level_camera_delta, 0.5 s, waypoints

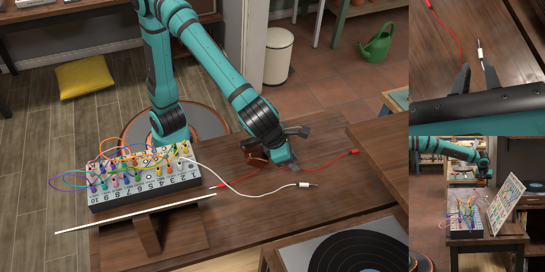R 217 813 616, 51 86 -1, -2 0 -100, 25. Camera 1726, -4 74 67, 100 6 0

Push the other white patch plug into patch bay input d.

R535597494499508490500
